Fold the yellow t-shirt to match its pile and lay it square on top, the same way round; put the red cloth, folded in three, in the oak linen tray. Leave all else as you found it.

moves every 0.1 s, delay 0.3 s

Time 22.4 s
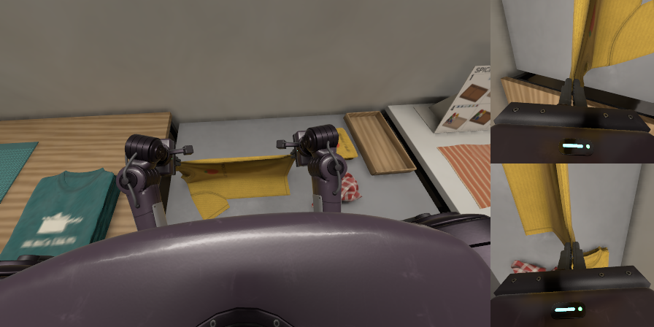C561 R545631333496594534492466594003e550615232 L434631323497594534508534406003e455615226 E494562

L501499497e497500496
L500499499501500500500e499500499
hold
hold
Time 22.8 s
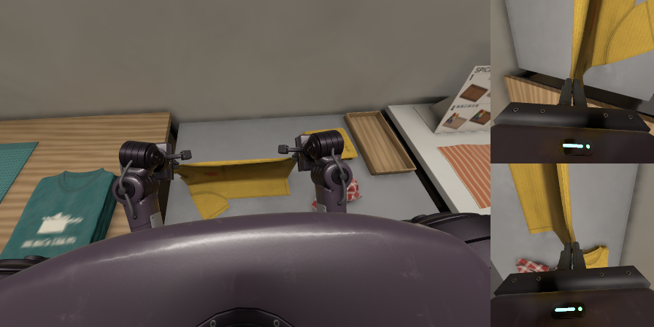C561 R545628329496593537492463593003e551614227 L434628320497593536508536407003e454615221 E494562

hold
hold
hold
hold
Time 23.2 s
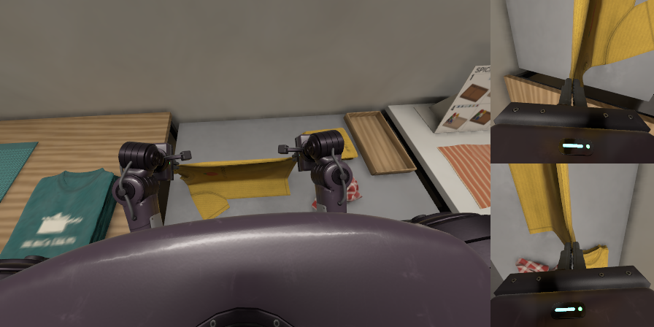C561 R545628329496593536492463593003e551614227 L435628319497593536508537407003e454615220 E494562

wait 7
L500500500
R500501501 L500501501
R500502503 L500502503499500500500
R500503505499500500500 L500503505
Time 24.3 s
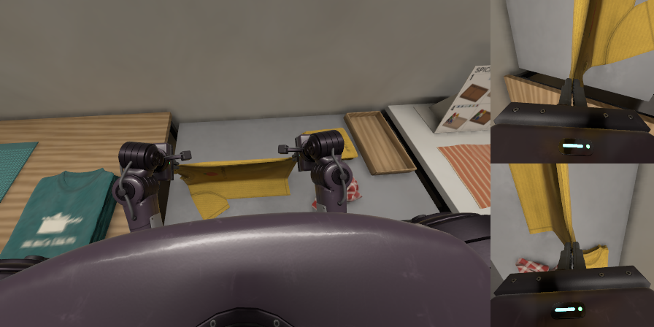C561 R545628329496593536492463593003e551614227 L435628319497593536508537407003e454615220 E494562

R500505507498500500500 L499505507499500500500
R500506509498500500500 L499506508498500500500
R499508511498500500500 L499508510498500500500
R499509512498500500500 L499510512498500500500
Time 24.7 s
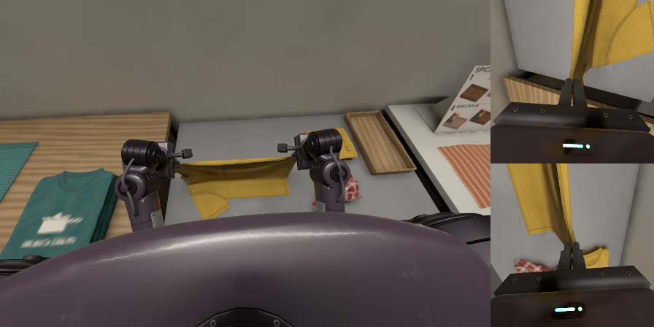C561 R545630331496593535492465593003e551615229 L435630322497594535508535407003e453615222 E494562

R499511514497500500500 L499511514497499500500
R499512515497501499500 L499512515497499500500
R499513516497501499500 L499514516497500500500
R499513515497500500500 L499514515497500500500
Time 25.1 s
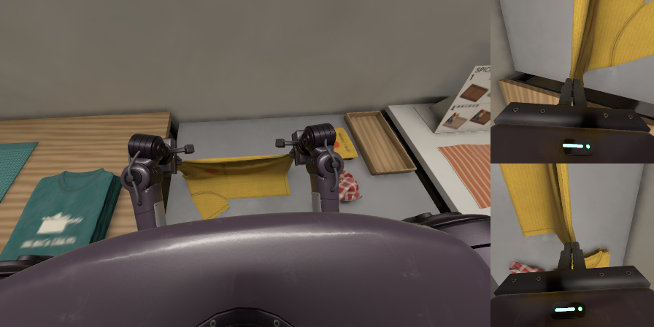C561 R544634337496595531492468595003e550616235 L434634327497595531508532405003e451616227 E494562

R499513515496499500500 L499513515496500500500
R499514515496500500500 L499514514496500500500
R499515514496500500500 L499515514496500500500
R499515514497500499500 L499515514497500499500
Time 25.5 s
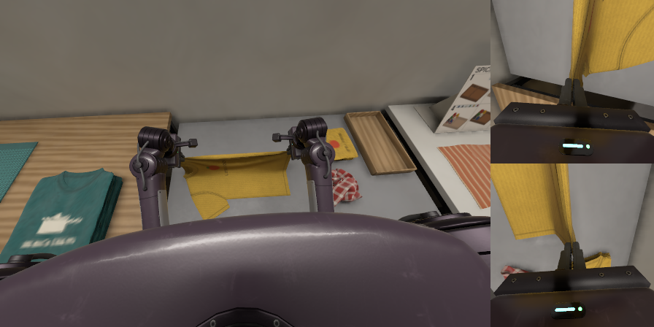C561 R543640344497597526492474596003e551617243 L433640334497597526509526404003e447617235 E494562

R499515514497500499500 L499514514497500499500
R499515513496500500500 L499515514496500500500
R499515513496500500500 L498515513496500500500
R499515513496500499500 L498515513496500500500
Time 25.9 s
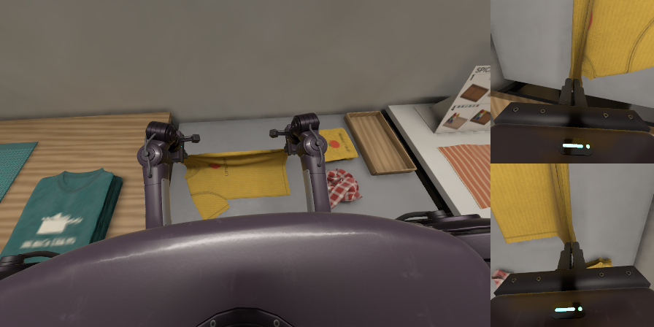C561 R543647351498598520492480598003e551616251 L433647341498598520509520402003e445616242 E494562

R499515513496500499500 L499515513496500499500
R499515514497500500500 L499515514497500499500
R499515514497500500500 L499515514497500500500
R499515514497500500500 L499515513497500500500
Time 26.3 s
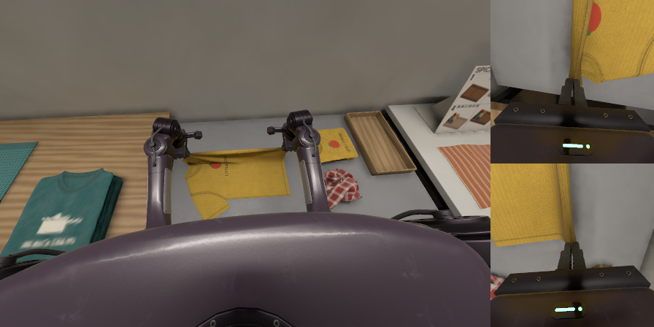C561 R542655357498599513492487599003e552615260 L432655347498599513509513401003e442615250 E494562

R499515514497500500500 L498515514497500500500
R499515513497500499500 L499515514497500500500
R499514514497500499500 L499514514497500500500
R499514514497500500500 L499514514497500499500
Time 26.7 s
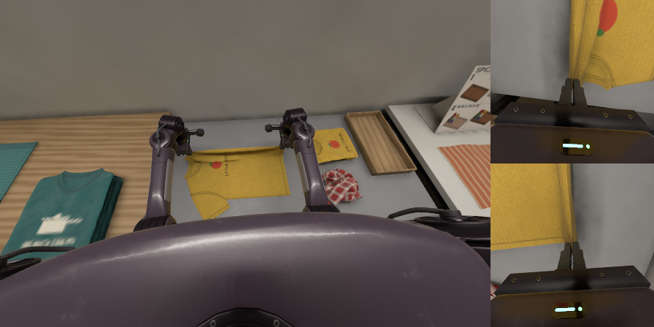C561 R542662364498600508491492599003e552613268 L432662354499600507509508401003e440612259 E494562

R499512514498500500500 L499512513
R499510512499500500500 L499510512499500500500
R499507510499500500500 L499508510
R499506509 L499506509499500500500
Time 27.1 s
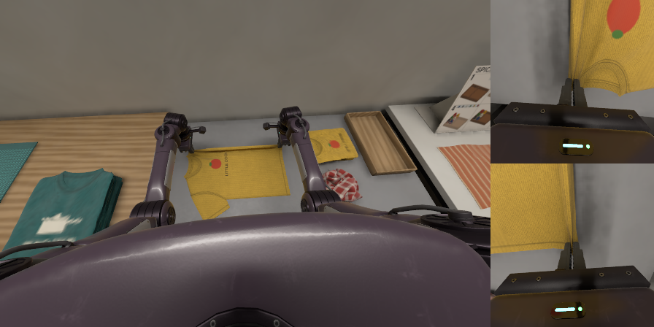C561 R541669370499600502491498600003e552609277 L431669361500600502509502400003e437607268 E494562

R500504507 L499504507
R500503505500500500500 L499502505
R500501503 L500501503
R500500502 L500501501
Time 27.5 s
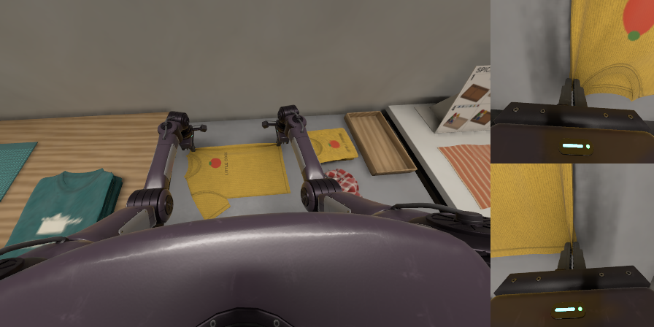C561 R541673375499600501491499600003e551605285 L430673366500600501509501400003e436603275 E494562

hold
R500500499499500500500
hold
L501499499499500500500
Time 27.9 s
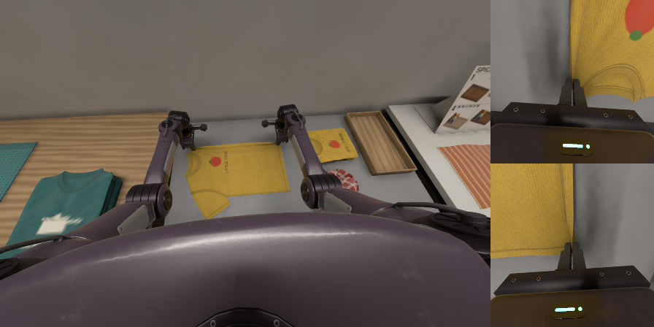C561 R541674377499600501491499600003e551603287 L430674367500600501509501400003e436601278 E494562

hold
hold
hold
R500498500500500500510 L500499500500500500510
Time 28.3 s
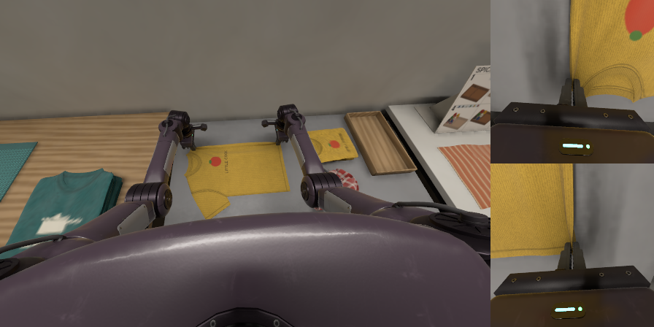C561 R541674377499600500491500600003e551603288 L430674367500600500509500400003e436600278 E494562

R500498501500500500519 L499499501500500500519
R500499502 L499499502
R500499502500500500531 L500499502500500500529
R500498502 L500498502
R500499502500500500530 L500498501500500500511
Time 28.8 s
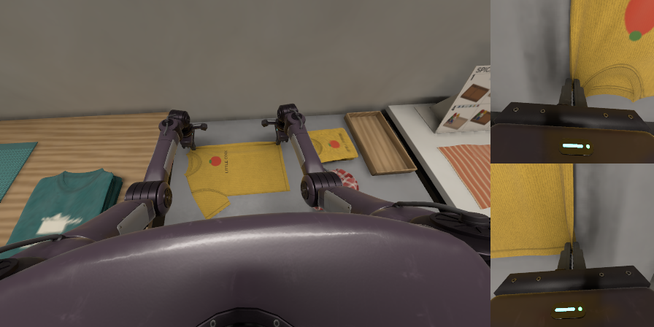C561 R540674378499600500491500600003e551602289 L430674368500600500509500400005e436600279 E494562

R500499502 L500498502
R500498502 L500498502
hold
hold
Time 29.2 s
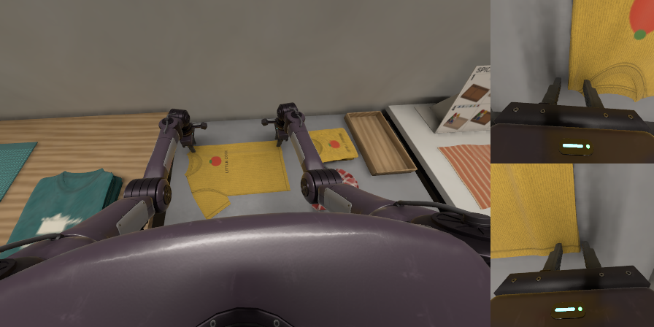C561 R540674379499600500491500600044e551601290 L430674369500600500509500400045e435598281 E494562

hold
hold
hold
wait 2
R500496498 L500495498
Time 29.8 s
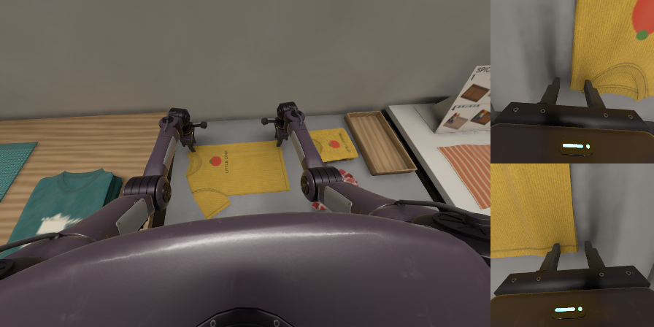C561 R540674380499600500491500600045e551600291 L430674370500600500509500400045e435597282 E494562

R500492498 L500491498
R500486498 L500486497
R500482497500500499500 L501482497
R500482494 L501482494
R501484490 L501485490
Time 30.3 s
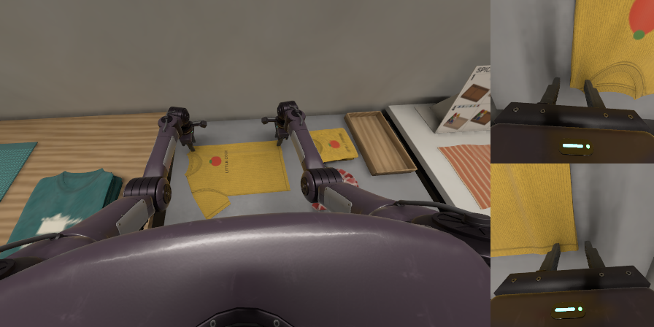C561 R540672380499600500491500600045e551601291 L430671370500600500509500400045e435598281 E494562

R502487481 L502487481
R502489473 L503489472
R503492465 L503491464
R503493461 L503493461
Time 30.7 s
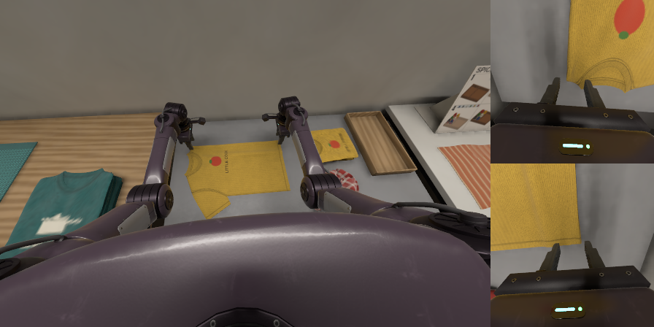C561 R541664377500600500491500600045e551603287 L431664367500600500509500400045e436601278 E494562

R503496462 L504497462500500500500
R503499465 L503499464
R502503466 L503502466
R502505466 L503506467
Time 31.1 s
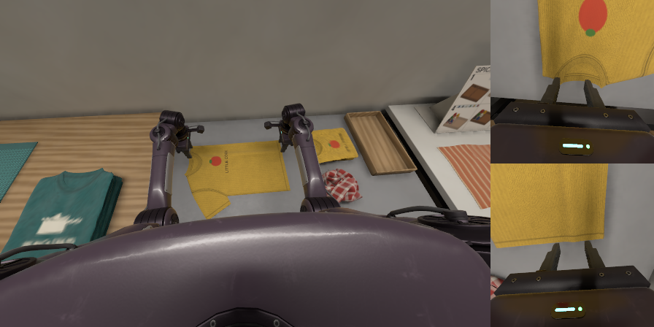C561 R542661362500600501491499600045e551611273 L432661352500600501509501400045e440610264 E494562

R503508467 L503509467
R503511469 L503510468
R502513473 L503512472
R502513478 L502514477
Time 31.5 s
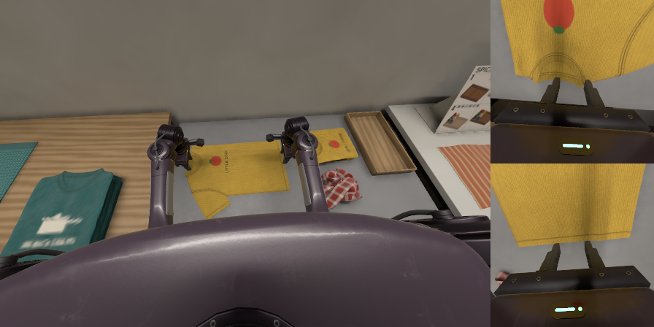C561 R543662347500600500491500600045e551615259 L434663337500600501509501400045e443615249 E494562

R501514484 L501515484
R501515489 L501515490
R501512494 L501511494
R500507497 L500506496
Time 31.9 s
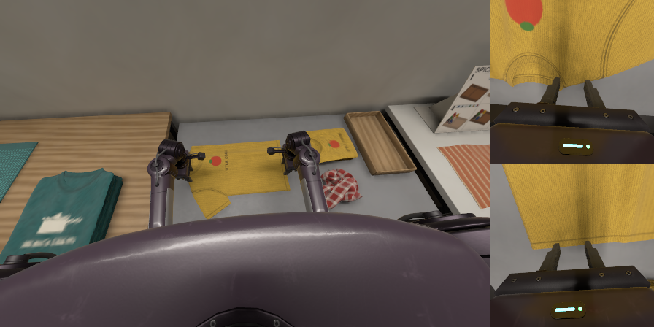C561 R544668336500600500491500600045e552617247 L435668326500600500509500400045e444617238 E494562

R500502498 L500503498
hold
hold
hold
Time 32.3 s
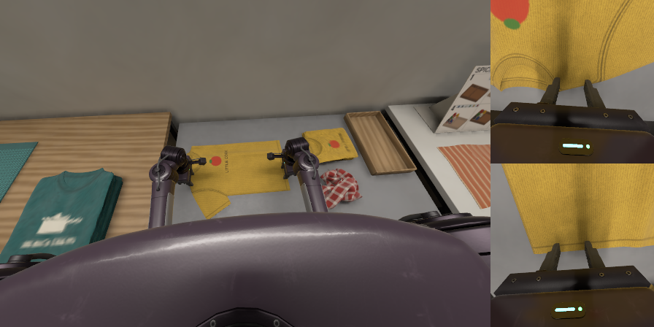C561 R545673334500600500491500600045e554617244 L435673324500600500509500400045e443617234 E494562

hold
hold
L500499500
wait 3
R500500502 L500501502
R499501505500499500496 L500502504500500500497
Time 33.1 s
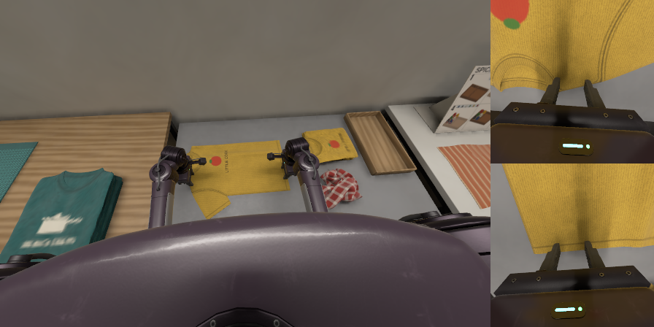C561 R545673334500600500491500600045e554617244 L435673324500600500509500400045e443617235 E494562

R499502507 L500502505
R499503508501499500495 L500502505
R499503507 L500502505500499500500
R499501505 L500501504
R500500502
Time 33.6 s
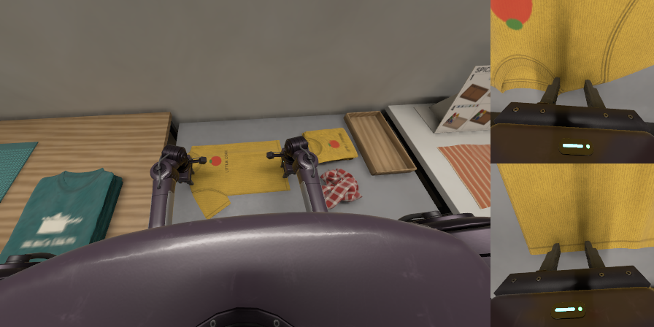C561 R544674336500600500490500600045e554617246 L435674326500600500509500400045e443617237 E494562

hold
hold
L500500499
hold
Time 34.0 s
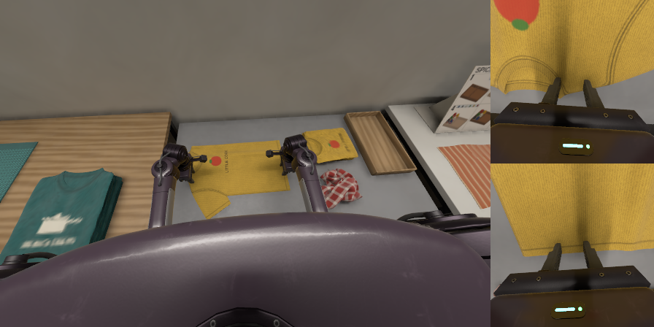C561 R544675339500600501490499599040e554617249 L435675328500600500510500400042e442617238 E494562

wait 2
R500500499 L500500499
R500501499 L500501499
R500502499 L500502499
R500502500 L500503499
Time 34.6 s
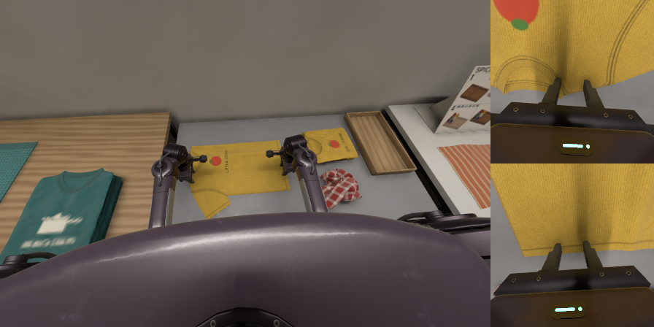C561 R544675339500600501490499599040e554617249 L435675328500600500510500400042e442617238 E494562

R500502500 L500503499501500500497
L500503499501500500508
R500501500500500500495 L500503500500500500504
R500502501 L500504501
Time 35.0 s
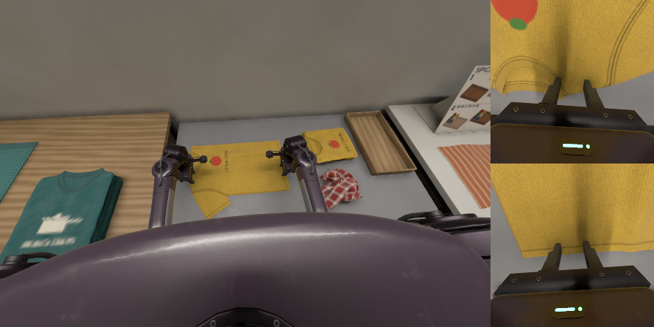C561 R544676339500600501490499599040e554617249 L435676328500600500510500400042e442617238 E494562

R500501502500500500490 L500503502500500500490
R499501502 L500503502500500500490
R499502502500500500492 L500503502
R500502502 L499503501500500500497
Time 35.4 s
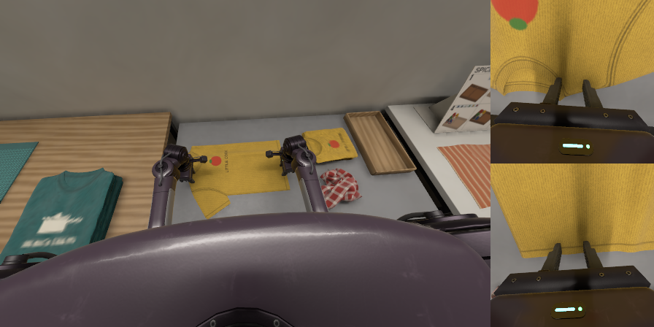C561 R544676340500600501490499599040e554617250 L435676329500600500510500400039e441617239 E494562

R500502502500500500496 L499503501500500500492
R500502502 L500502502
R500501502500500500495 L500502502500500500496
R500501502 L500502502
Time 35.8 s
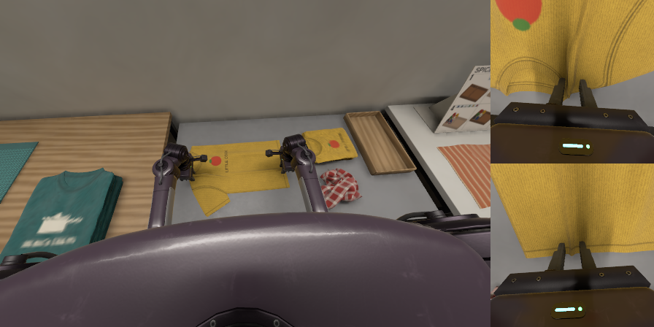C561 R544676341500600500490500599025e554617251 L435676330500600501510501400026e441616240 E494562

R500502501500500500495 L500502501500500500495
R500502501 L500502501
R500502502500500500496 L500502501500500500496
R500502501 L500502502
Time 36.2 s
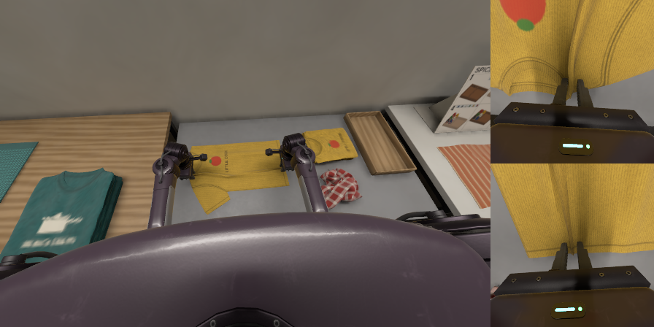C561 R544676342500600500490500599017e554616252 L434676331500600501510501400017e441616241 E494562

R500502502499500500495 L500502502
R500502502 L500503502500500500495
L500502502
R500501500
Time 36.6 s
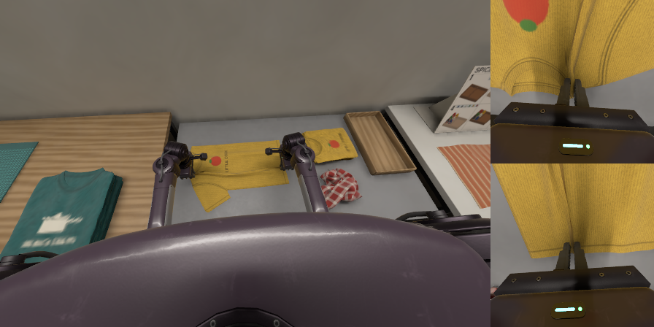C561 R543676343500600501490499599007e554616253 L434676332500600501510501400007e441616242 E494562

hold
hold
hold
R500500499 L500501499
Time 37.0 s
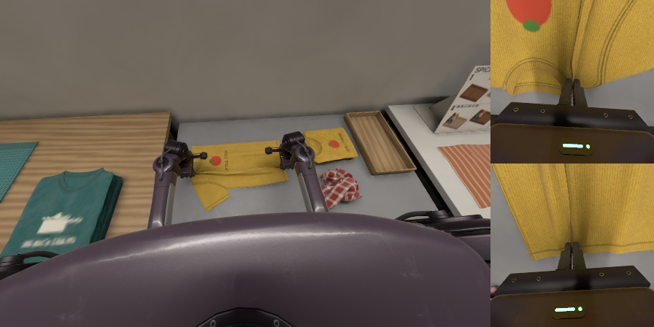C561 R543676344500600500490500599003e554616254 L434676333500600501510501400003e441616243 E494562

R500498500 L499499499
R501495500501499500500 L499496500
R501491501 L500492501501499500500
R500487501501500501500 L499487502
R500484503502500501500 L499484502501500500500
R500482504502500500500 L499481504502500500500
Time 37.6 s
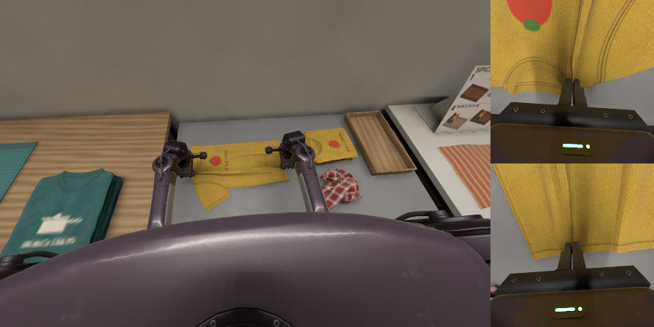C561 R544675343500600501489499599003e554616253 L434675332500600500510500400003e441616242 E494562

R501480506502500500500 L499480506503499500500
R500478508503500500500 L499479508503500500500
R499478509504500500500 L499478509503500501500
R499479510504500501500 L499478510503500501500
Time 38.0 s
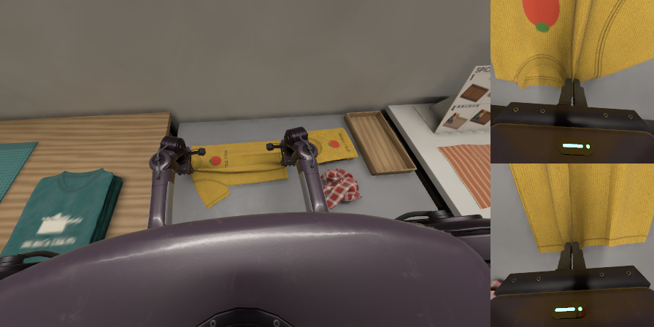C561 R543669345499600503489497599003e553616253 L434669334500600503510503401003e443616243 E494562

R499479511503500501500 L499478511504500500500
R499479512503500500500 L499479512504500500500
R499479513504500500500 L498480514504500501500
R499480514504500500500 L498480514504500501500
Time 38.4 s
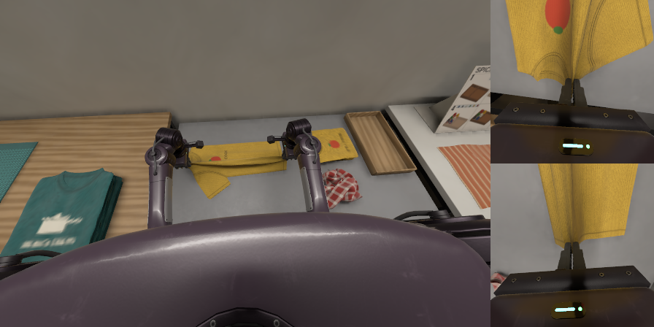C561 R543660349499600508489492599003e551616255 L433660337499600507511507401003e444616246 E494562

R499481514503500500500 L499481514503500500500
R499483514503500500500 L499482515503500500500
R498483516503500500500 L498483516503500500500
R498483517503500500500 L498483517503500500500
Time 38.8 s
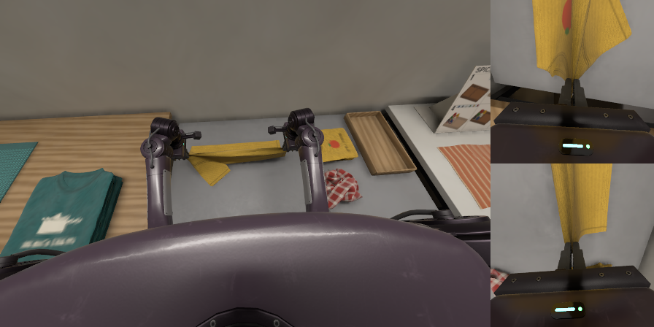C561 R543650356498599514489486598003e550615260 L432650344498599513510513401003e444615250 E494562

R499483518503500501500 L498483517503500500500
R499484517503500501500 L498484517503500501500
R498484517503500500500 L498484517503500501500
R499484517503500500500 L498484517503500500500
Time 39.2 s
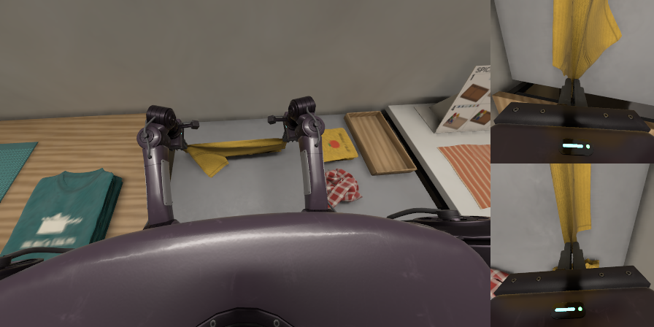C561 R542642363498598518489482598003e549613267 L432643352498598517510517402003e444613257 E494562

R499484516 L499485516503500500500
R499486513502500500500 L499487513
R499489511 L499488511
R499491508502500500500 L499490509502500500500
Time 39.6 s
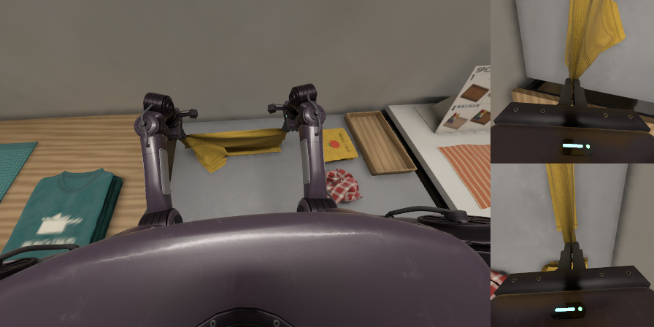C561 R541636371497598521490478597003e549611274 L431636360498598521510521403003e443610264 E494562

R499492506 L499493507
R500494504 L499495504
R500497502 L499496501
L500498500
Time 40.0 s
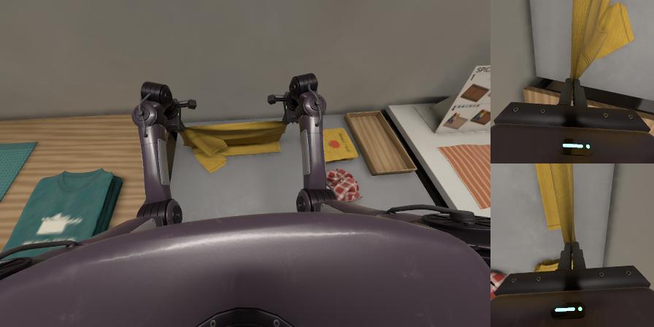C561 R540631376497597523490476597003e548608279 L430631365498597523510523403003e442607268 E494562

R500499499
hold
hold
R500499499
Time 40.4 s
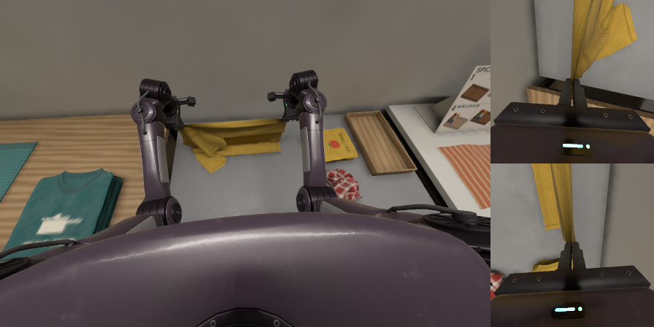C561 R540629378497597524490476596003e548607280 L430630367498597524510524403003e442607270 E494562

hold
hold
hold
hold
hold
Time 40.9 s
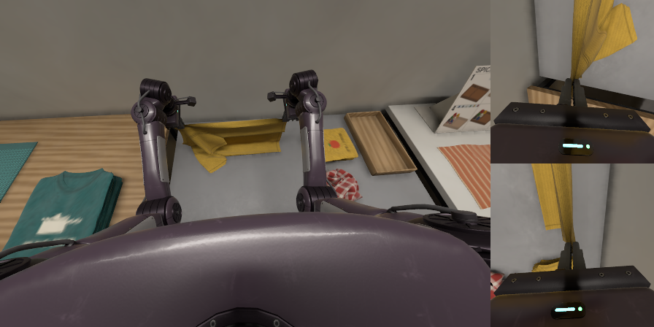C561 R540629378497597524490476596003e548607280 L430630367498597524510524403003e442607270 E494562

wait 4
R500497499 L500497498
R501495499 L500495498
R501492498 L500492498
R501491498500501500500 L499490498
R501490498 L499490497
R501490498 L500490497
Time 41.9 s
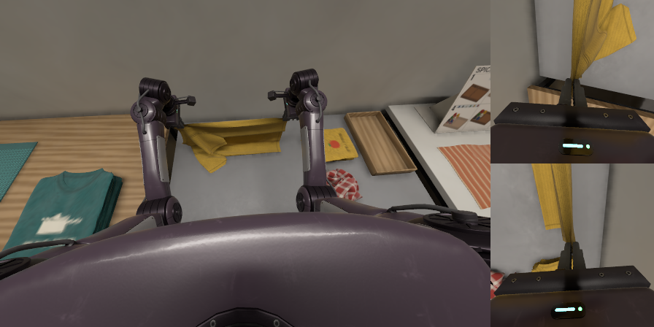C561 R541628378497597524490476596003e548607281 L430628367498597524510524403003e442607270 E494562

R501492498 L500491498
R501494499 L499494498
L499497498500500501500
L500498499
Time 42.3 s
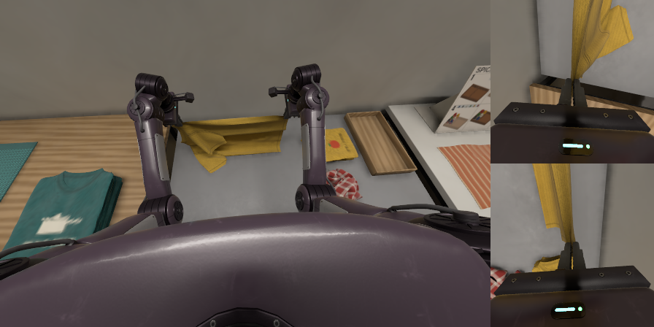C561 R541625378497597524490476597003e548607281 L430625366498597524510524403003e443606271 E494562

hold
hold
hold
hold
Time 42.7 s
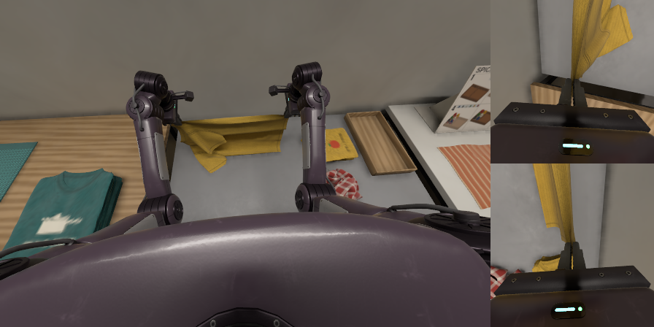C561 R541623378497597524490476597003e547606282 L430623366497597524510524403003e443606271 E494562

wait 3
R500500498 L500501499
R500501498 L500502499
R500503499 L500504499
R500506499 L500506498
R500509498501500499500 L500508498501500500500
R500511498 L500510499
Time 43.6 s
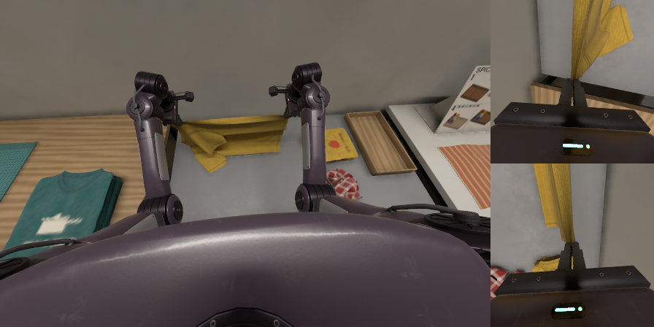C561 R541624378497597524490476597003e547607282 L430624366497597524510524403003e442606271 E494562

R500513498 L501513498
R500515497 L501515497
R501517496 L500517497
R501518496 L500517496
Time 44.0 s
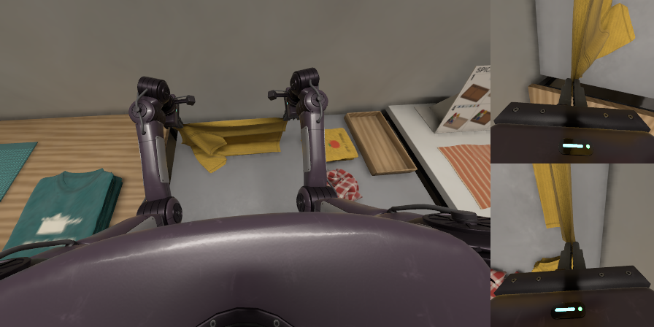C561 R541628377498597524490476596003e549608280 L430628366497597524510524404003e442607269 E494562

R501517494501500500500 L501517494501500499500
R501516491 L501517492
R501515488501500500500 L501516488501500500500
R501516486501500500500 L501515486
